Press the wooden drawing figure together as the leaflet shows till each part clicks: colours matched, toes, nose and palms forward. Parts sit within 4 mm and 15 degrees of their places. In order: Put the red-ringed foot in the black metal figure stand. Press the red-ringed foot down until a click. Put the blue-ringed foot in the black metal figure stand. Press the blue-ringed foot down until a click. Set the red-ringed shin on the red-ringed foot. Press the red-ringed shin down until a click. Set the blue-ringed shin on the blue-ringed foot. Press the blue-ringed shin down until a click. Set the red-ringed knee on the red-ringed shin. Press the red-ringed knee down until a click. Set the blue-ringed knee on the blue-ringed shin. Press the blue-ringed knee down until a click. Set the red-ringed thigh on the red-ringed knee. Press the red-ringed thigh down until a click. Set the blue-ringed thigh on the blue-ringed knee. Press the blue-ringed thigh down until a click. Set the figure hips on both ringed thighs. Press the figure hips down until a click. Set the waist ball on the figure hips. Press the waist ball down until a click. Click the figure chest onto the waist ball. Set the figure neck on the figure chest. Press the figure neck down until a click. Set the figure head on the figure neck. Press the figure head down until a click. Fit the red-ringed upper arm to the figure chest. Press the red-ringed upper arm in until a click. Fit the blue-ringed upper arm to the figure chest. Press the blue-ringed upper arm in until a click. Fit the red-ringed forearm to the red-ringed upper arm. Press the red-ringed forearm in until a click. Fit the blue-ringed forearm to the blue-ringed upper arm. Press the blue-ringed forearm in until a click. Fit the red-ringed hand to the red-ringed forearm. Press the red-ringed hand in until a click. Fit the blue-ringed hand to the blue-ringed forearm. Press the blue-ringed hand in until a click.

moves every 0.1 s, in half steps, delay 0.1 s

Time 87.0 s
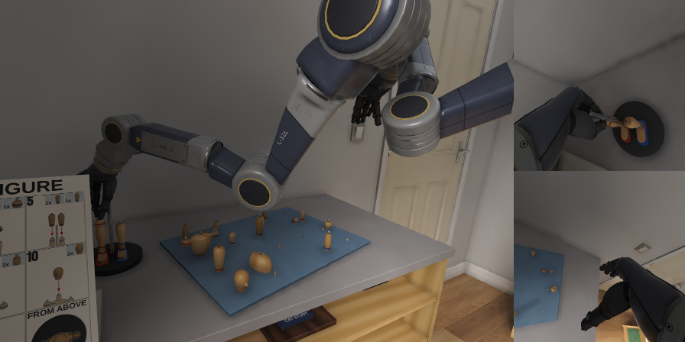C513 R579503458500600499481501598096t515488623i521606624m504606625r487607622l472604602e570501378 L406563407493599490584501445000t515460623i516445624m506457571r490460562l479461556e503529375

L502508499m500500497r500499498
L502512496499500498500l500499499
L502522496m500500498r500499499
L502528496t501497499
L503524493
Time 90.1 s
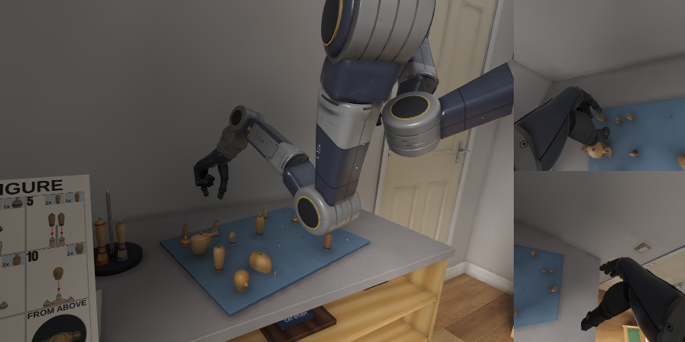C513 R579503458500600499481501598096t515488623i521606624m504606625r487607622l472604602e570501378 L472558441502600500590498457018t515477625i515430626m506456574r490459566l479461560e532539369

L595520546507494496500
L595520546505494497500
L593520545505492497500
L593522545507494496500
L593524545504494495500
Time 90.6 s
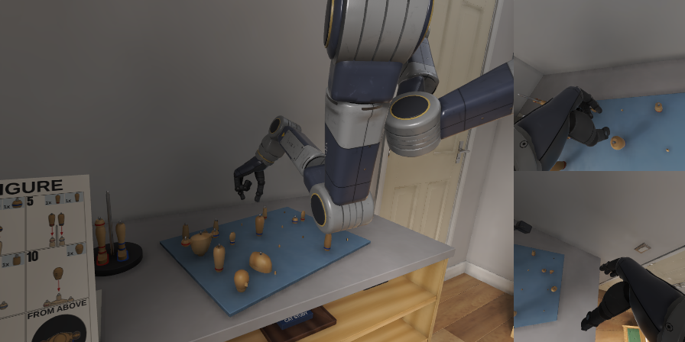C513 R579503458500600499481501598096t515488623i521606624m504606625r487607622l472604602e570501378 L501565456506600506593497464018t515477625i515430626m506456574r490459566l479461560e539538370

L590524545504494495500
L585524541505496497500
L578524538506496498500
L569522534503496498500
L560520528503498498500
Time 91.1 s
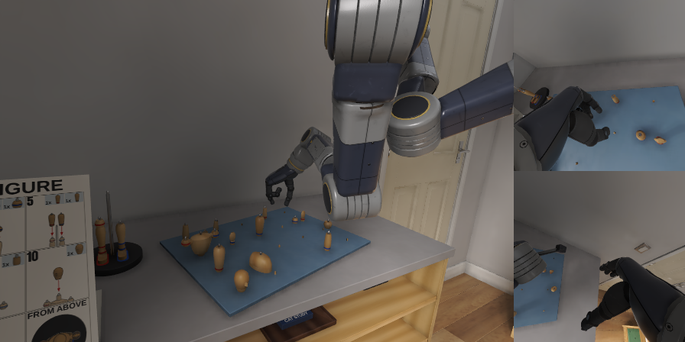C513 R579503458500600499481501598096t515488623i521606624m504606625r487607622l472604602e570501378 L522572467508599510595496468018t515477625i516430626m506456574r490459566l479461560e544535375

L553518523503498498500
L543518520
L531518516
L524516511
L514510503
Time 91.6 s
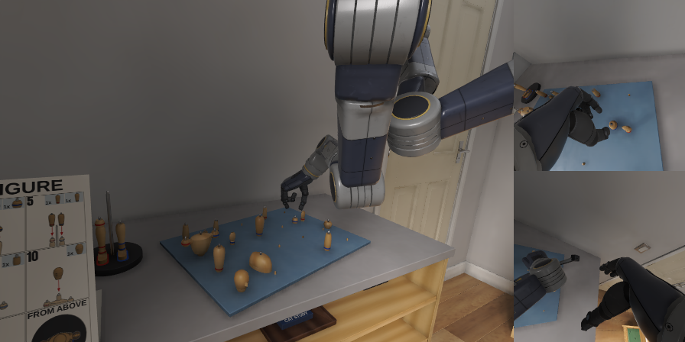C513 R580503458500600499481501598096t515488623i521606624m504606625r487607622l472604602e570501378 L534577474509599511595495469018t515477625i515430626m506456574r490459566l479461560e548531380

hold
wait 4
L499498498
hold
L499500498
hold
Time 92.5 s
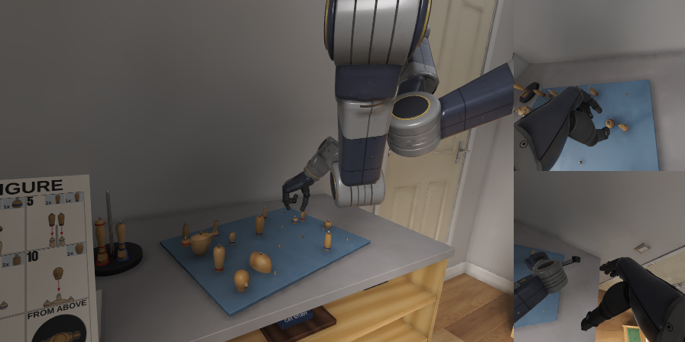C513 R580503458500600499481501598096t515488623i521606624m504606625r487607622l472604602e570501378 L534578474509599512595495469018t515477625i515430626m506456574r490459566l479461560e548531380

hold
L503516498
L504534500
L504540500
L503536501
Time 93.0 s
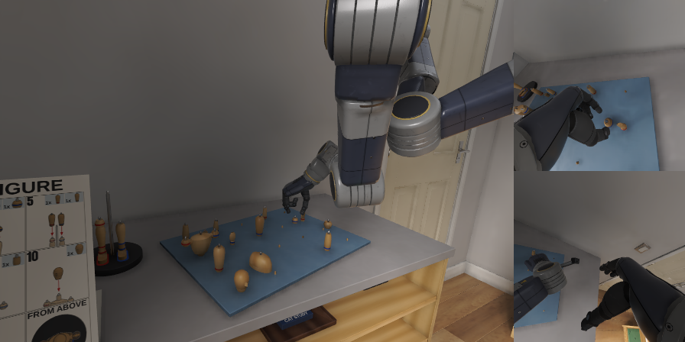C513 R580503458500600499481501598096t515488623i521606624m504606625r487607622l472604602e570501378 L535584474509599511595495469018t515477625i516430626m506456574r490459566l479461560e548531381

L502526499
L502514499
L501506497
hold
Lt500495500i499505500
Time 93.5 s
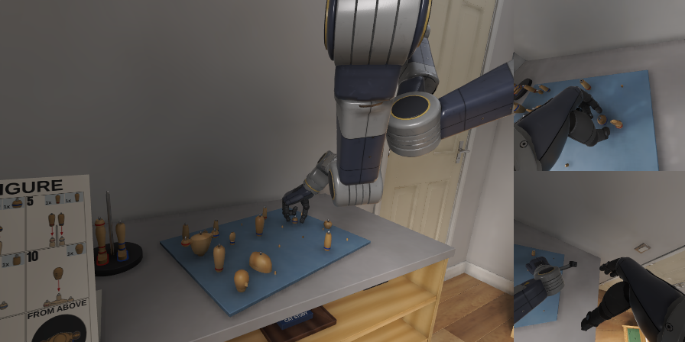C513 R580503458500600499481501598096t515488623i521606624m504606625r487607622l472604602e570501378 L535589475509599512595495469018t515477625i516430626m506456574r490459566l479461560e548530381

Lt500494500
Lt500494500i500506500
Lt500495500i501507500
Lt500495500i501507500
Lt500495500i501507500
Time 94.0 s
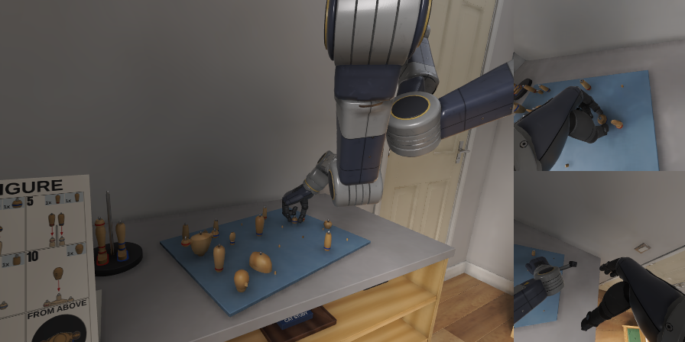C513 R579503458500600499481501598096t515488623i521606624m504606625r487607622l472604602e570501378 L535589475509599512595495469008t515470625i515436626m506456574r490459566l479461560e548530381

Lt500496499i500506498l500500499
Lt501492497i501510496m500500497r500500498l500500498
Lt501488496i502513495r500500497l500500497
Lt501487496i502511496m500500497
Lm500500497r500500497l501500497
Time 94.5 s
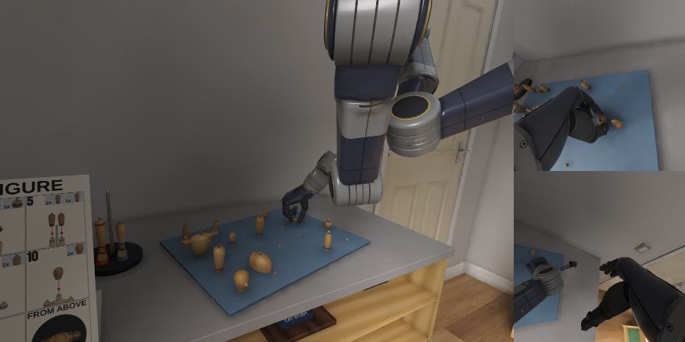C513 R580503458500600499481501598096t515488623i521606624m504606625r487607622l472604602e570501378 L535589474509599511595495469006t515469625i516440625m506456572r490459563l479461558e548530381

Lt501492497i501506498m500500497r500500497
Lt500495498i500503499m500500497l501499498
L501496497t500496499m500500497r499499498l500499498
L501484497
L498472497e509498499
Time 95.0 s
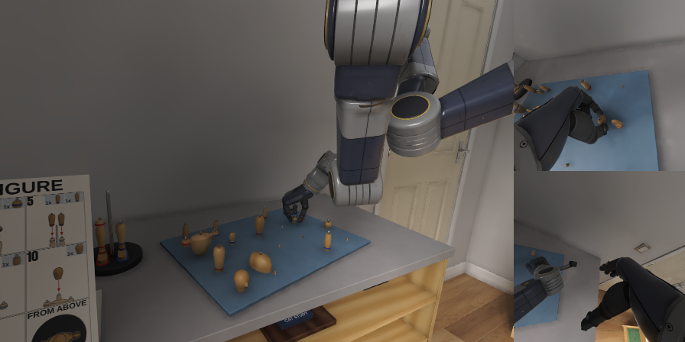C513 R579503458500600499481501598096t515488623i521606624m504606625r487607622l472604602e570501378 L535588474509599512595495469007t515470624i515439625m506456567r490459559l479460554e548531381

L485468488500496500500m500501500l500500501
L471470480500494500500
L455472474500490500500
L445474469499482498500
L434474464499476498500t501496499i500503499m500500501r500500501
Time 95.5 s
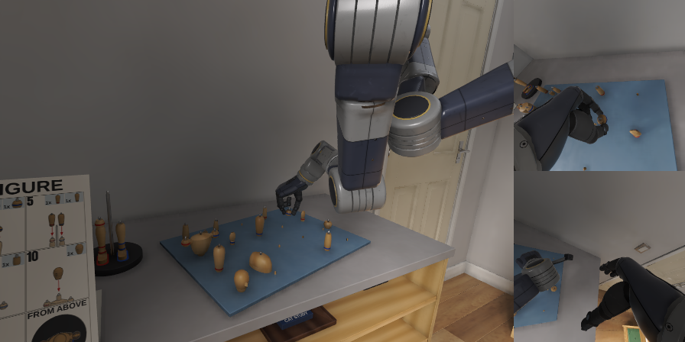C513 R580503458500600499481501598096t515488623i521606624m504606625r487607622l472604602e570501378 L525580469509599512597494478007t515470624i515439625m506456567r490459560l478460555e547533377

L427474459499474498500
L420472456501470497500r500500501
L415474452501466497500m500500501r500500501
L414476450499464498500
L415478452499462498500l500500501
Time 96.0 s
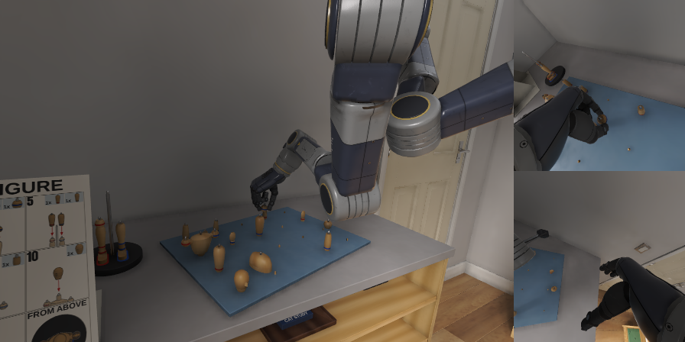C513 R579503458500600499481501598096t515488623i521606624m504606625r487607622l472604602e570501378 L505573458508599515600492504007t515469624i515438625m506456569r490459561l478460555e543535375

L419478454501462497500
L422478455501464497500
L422480455501464497500i500503500
L422482455501464497500
L423482457501464497500
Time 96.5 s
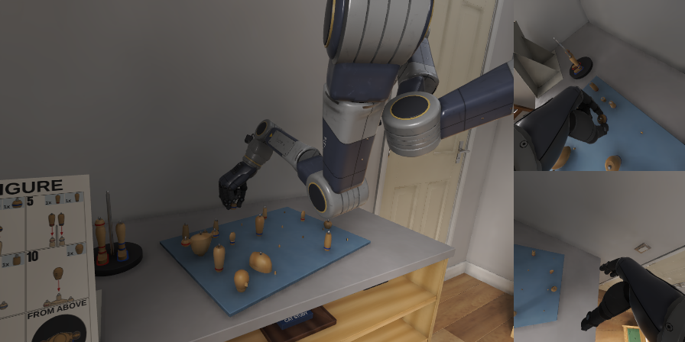C513 R579503458500600499481501598096t515488623i521606624m504606625r487607622l472604602e570501378 L479567445505598518590488542007t515469624i515437626m506456569r490459561l478460556e537533379

L422482455501462497500
L422482455502462499500
L422484455502464499500
L421486453502464499500
L418484453502464499500
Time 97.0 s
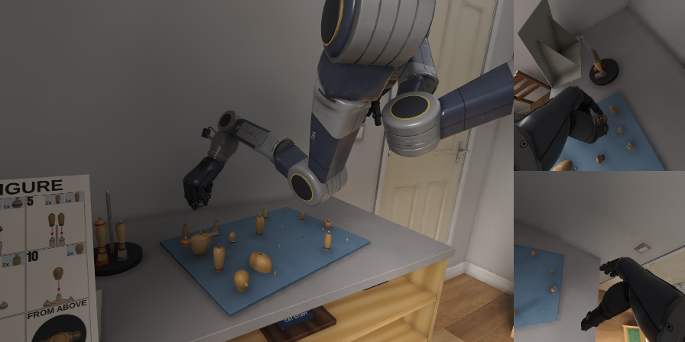C513 R579503458500600499481501598096t515488623i521606624m504606625r487607622l472604602e570501378 L458564434501598520572485568007t515469624i515438626m506456569r490459561l478460556e530530385

L415484452502464499500
L415486452502464499500
L421488453502468499500
L424488456503472501500
L432492460503476501500
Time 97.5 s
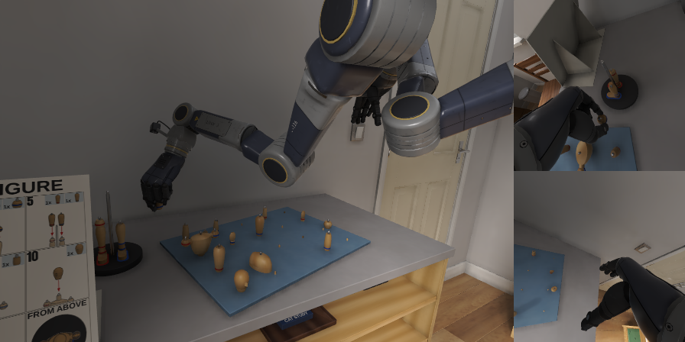C513 R579503458500600499481501598096t515488623i521606624m504606625r487607622l472604602e570501378 L434561421496598521545483588007t515469624i515438626m506456569r490459561l478460556e515522391

L440494465503478501500
L449496468500484500500
L457500473500490500500
L468504480501494502500t500497500i501504499m500500501r500500501
L476506484
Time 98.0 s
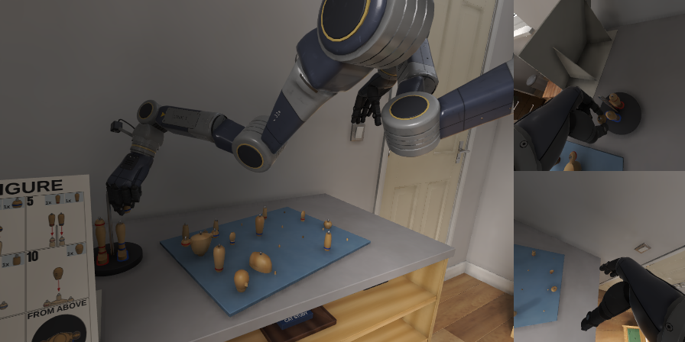C513 R579503458500600499481501598096t515488623i521606624m504606625r487607622l472604602e570501378 L419560413493597522530481593007t515469624i515438626m506456569r490459561l478460556e501514392

L489504490
hold
hold
hold
hold
